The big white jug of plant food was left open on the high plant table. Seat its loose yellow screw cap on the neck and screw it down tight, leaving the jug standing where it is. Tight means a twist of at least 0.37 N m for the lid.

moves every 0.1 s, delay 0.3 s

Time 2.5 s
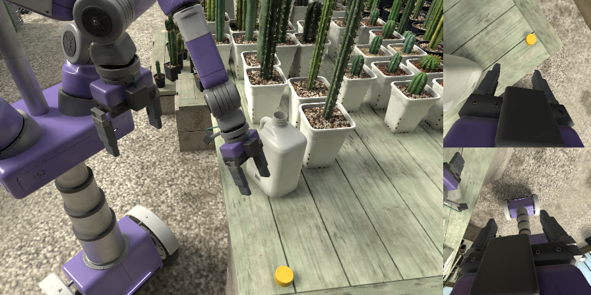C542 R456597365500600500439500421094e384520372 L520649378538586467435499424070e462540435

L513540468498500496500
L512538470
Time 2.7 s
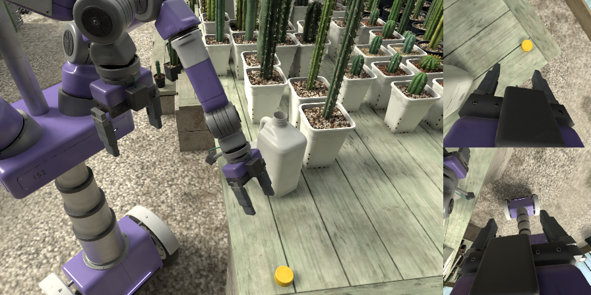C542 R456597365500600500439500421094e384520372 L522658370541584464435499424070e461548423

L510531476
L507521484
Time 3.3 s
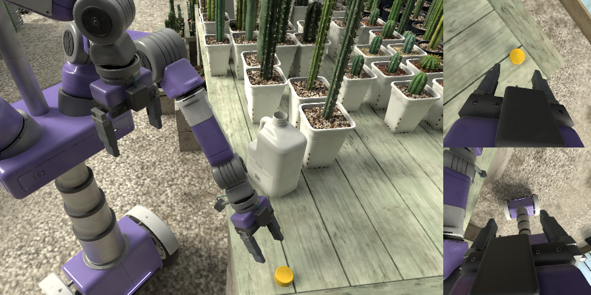C542 R456597365500600500439500421094e384520372 L528678353545581462435500424070e463574408

hold
hold
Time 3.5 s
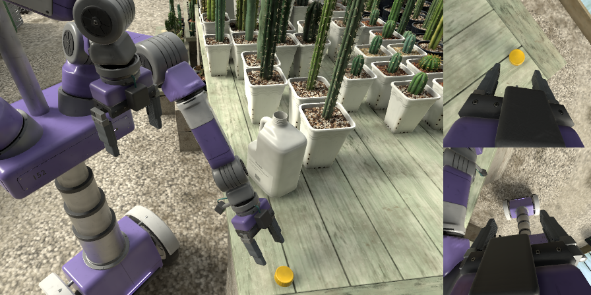C542 R456597365500600500439500421094e384520372 L529679352545581462435500424070e464576407

L501501500
L504506497
L508513493
L512521489
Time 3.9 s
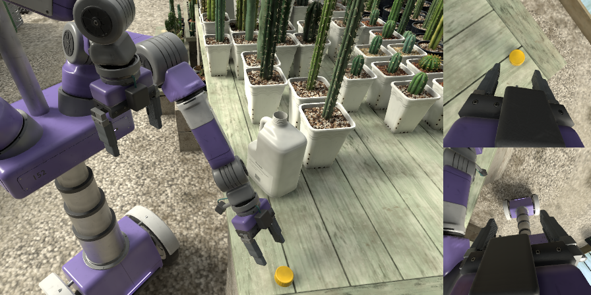C542 R456597365500600500439500421094e384520372 L529679352545581462435500424070e464576407

L515526487
L514524489
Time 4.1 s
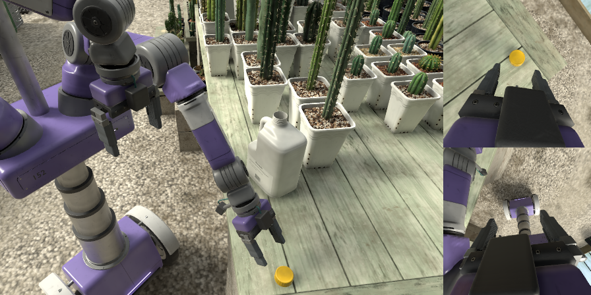C542 R456597365500600500439500421094e384520372 L530681351545581462435500424070e465581408

L512519491499500500500
L508514492
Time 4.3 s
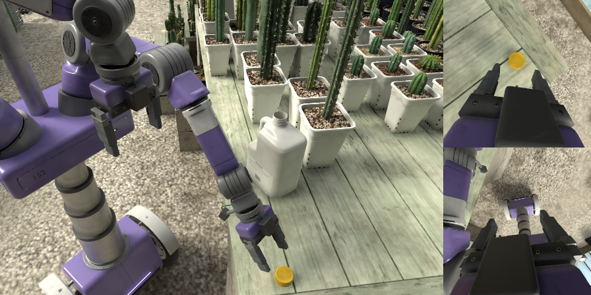C542 R456597365500600500439500421094e384520372 L533686349545581462435500424070e468590410

L506510495
L503505498
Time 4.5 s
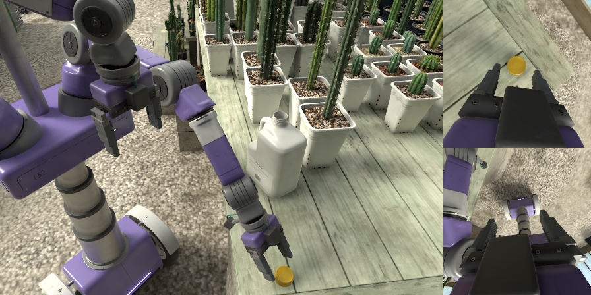C542 R456597365500600500439500421094e384520372 L536691347545581462435500424070e469599412

L502502500
hold
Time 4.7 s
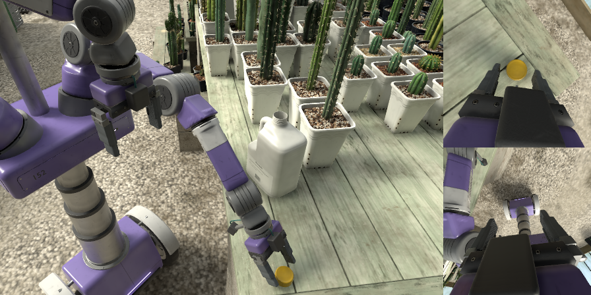C542 R456597365500600500439500421094e384520372 L537694345545581462435500424070e468606413

L500500500500500500460
L500500500500500500460
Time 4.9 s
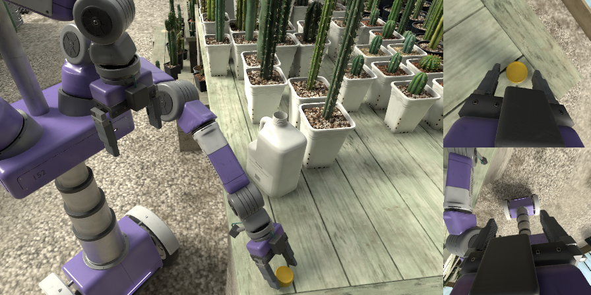C542 R456597365500600500439500421094e384520372 L538695345545581462435500424070e468606413

L500500499500500500460
L500500500500500500460
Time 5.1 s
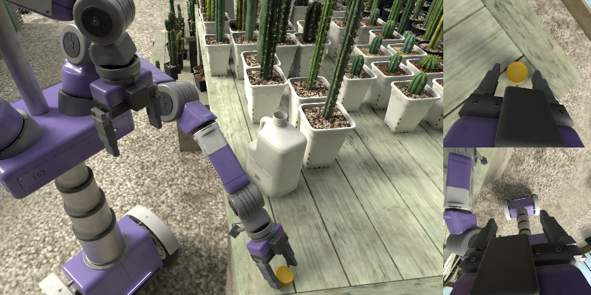C542 R456597365500600500439500421094e384520372 L538695345545581461435500424070e468607413

L500500500500500500460
L500499500500500500490
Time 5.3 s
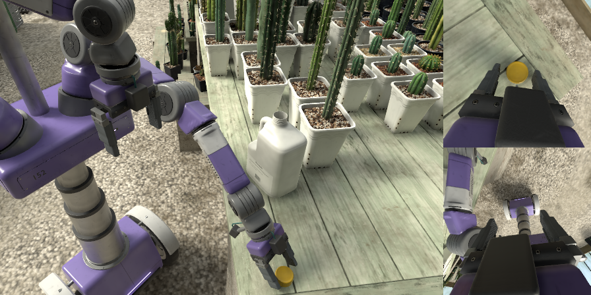C542 R456597365500600500439500421094e384520372 L538695345545581461435500424059e468607413

L499500500500500500490
L500500500500500500490
